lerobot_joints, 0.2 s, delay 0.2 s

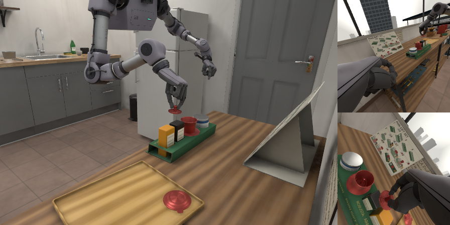R joints -6 13 125 9 -79 -9, 431 -324 184, 4 -18 -98, 98 22 0, 2, tips 14 35 124, 21 58 125, 5 45 63, -12 43 56, -28 40 51. L joints -30 70 116 108 -36 -35, 330 331 167, -13 -43 -89, -80 57 -16, 0, tips 33 -78 95, 26 -111 121, 5 -40 64, -11 -38 59, -27 -36 55. Torso joints 573. Base. Camera 754 -1034 435, -42 84 -34, 89 45 3
{"right_j1.pos": -6.5, "right_j2.pos": 12.6, "right_j3.pos": 124.5, "right_j4.pos": 8.6, "right_j5.pos": -79.4, "right_j6.pos": -9.0, "right_grip.pos": 2, "right_thumb_x.pos": 14.4, "right_thumb_y.pos": 34.8, "right_thumb_z.pos": 124.2, "right_index_x.pos": 21.4, "right_index_y.pos": 57.9, "right_index_z.pos": 125.4, "right_middle_x.pos": 5.0, "right_middle_y.pos": 44.9, "right_middle_z.pos": 62.7, "right_ring_x.pos": -11.8, "right_ring_y.pos": 43.1, "right_ring_z.pos": 55.8, "right_little_x.pos": -27.8, "right_little_y.pos": 40.4, "right_little_z.pos": 50.9, "left_j1.pos": -30.2, "left_j2.pos": 69.6, "left_j3.pos": 116.4, "left_j4.pos": 108.4, "left_j5.pos": -36.3, "left_j6.pos": -34.9, "left_grip.pos": 0, "left_thumb_x.pos": 32.6, "left_thumb_y.pos": -77.9, "left_thumb_z.pos": 94.6, "left_index_x.pos": 26.5, "left_index_y.pos": -110.6, "left_index_z.pos": 121.3, "left_middle_x.pos": 5.0, "left_middle_y.pos": -40.1, "left_middle_z.pos": 63.8, "left_ring_x.pos": -11.3, "left_ring_y.pos": -37.8, "left_ring_z.pos": 58.5, "left_little_x.pos": -26.8, "left_little_y.pos": -36.0, "left_little_z.pos": 54.7, "t1.pos": 573.0, "forward.pos": 0.0, "left.pos": 0.0, "turn_left.pos": 0.0}

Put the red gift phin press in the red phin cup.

{"right_j1.pos": -3.1, "right_j2.pos": -0.6, "right_j3.pos": 117.6, "right_j4.pos": 10.9, "right_j5.pos": -78.0, "right_j6.pos": -33.5, "right_grip.pos": 0, "right_thumb_x.pos": 17.5, "right_thumb_y.pos": 39.1, "right_thumb_z.pos": 123.4, "right_index_x.pos": 21.4, "right_index_y.pos": 53.4, "right_index_z.pos": 124.4, "right_middle_x.pos": 5.0, "right_middle_y.pos": 44.4, "right_middle_z.pos": 64.2, "right_ring_x.pos": -11.8, "right_ring_y.pos": 42.1, "right_ring_z.pos": 57.3, "right_little_x.pos": -27.8, "right_little_y.pos": 39.9, "right_little_z.pos": 52.4, "left_j1.pos": -30.1, "left_j2.pos": 69.3, "left_j3.pos": 116.4, "left_j4.pos": 108.2, "left_j5.pos": -36.4, "left_j6.pos": -34.8, "left_grip.pos": 0, "left_thumb_x.pos": 32.5, "left_thumb_y.pos": -78.1, "left_thumb_z.pos": 94.8, "left_index_x.pos": 26.4, "left_index_y.pos": -110.6, "left_index_z.pos": 121.3, "left_middle_x.pos": 5.0, "left_middle_y.pos": -39.5, "left_middle_z.pos": 63.8, "left_ring_x.pos": -11.1, "left_ring_y.pos": -37.9, "left_ring_z.pos": 58.4, "left_little_x.pos": -26.7, "left_little_y.pos": -36.6, "left_little_z.pos": 54.8, "t1.pos": 573.0, "forward.pos": 0.0, "left.pos": 0.0, "turn_left.pos": 0.0}
